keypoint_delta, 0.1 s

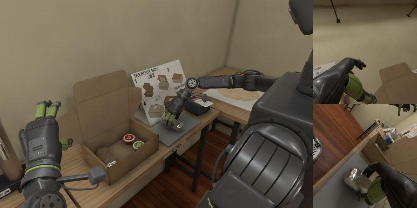R 93 562 819, -19 97 12, -65 -3 -76, 50, tips 15 13 124, 24 78 125, 6 78 125, -10 40 61, -21 40 55. L -237 283 395, -17 34 92, 30 91 -29, 89, tips 15 5 124, 24 -99 125, 6 -99 125, -10 -40 66, -21 -39 60. Base. Camera 1412, 1 49 87, 100 -2 0

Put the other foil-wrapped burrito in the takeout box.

R483467487490500486510500509t500513499i500493499m500494499r500500497l500500498 L500500500499496501502504498t500500500i500500500m500500500r500500500l500500500
